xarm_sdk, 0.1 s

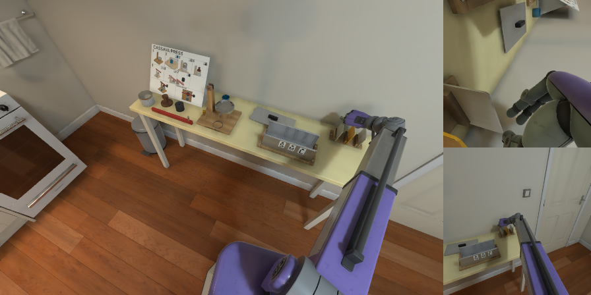R 870 -255 122, 71 -16 -68, 22 98 0, 16, tips 15 32 121, 24 63 123, 6 63 123, -9 31 78, -19 32 71. Base. Head 16 53. Camera 28 190 818, 58 17 -80, 27 -96 0
arm.set_servo_cartesian([869.9, -255.0, 121.6, 179.8, 47.0, 167.2])
arm.set_gripper_position(145)
arm.move_thumb(15.1, 32.0, 121.4)
arm.move_index(23.8, 62.8, 122.7)
arm.move_middle(5.9, 62.9, 122.5)
arm.move_ring(-9.1, 31.2, 78.5)
arm.move_little(-18.5, 31.9, 70.6)
base.move(0.0, 0.0, 0.0)
head.move(15.9, 53.0)

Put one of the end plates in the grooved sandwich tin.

arm.set_servo_cartesian([873.2, -251.4, 92.9, 179.7, 47.1, 167.2])
arm.set_gripper_position(119)
arm.move_thumb(15.1, 34.5, 121.4)
arm.move_index(23.8, 61.4, 122.2)
arm.move_middle(6.0, 60.4, 122.5)
arm.move_ring(-9.3, 31.1, 78.0)
arm.move_little(-17.9, 32.2, 71.1)
base.move(0.0, 0.1, 0.0)
